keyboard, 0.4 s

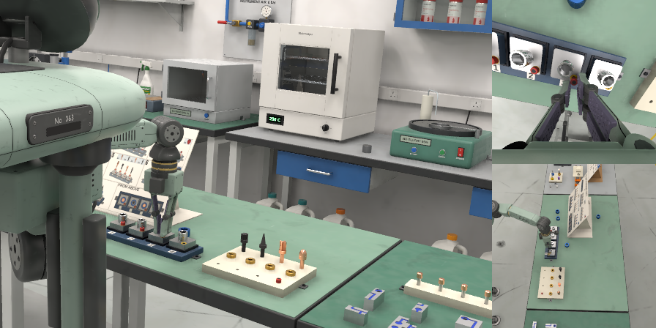R -178 521 1520, 0 100 0, 95 0 -32, 11. Base. Camera 584, 1 22 98, 100 -7 0

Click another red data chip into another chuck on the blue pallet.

> f8 x11
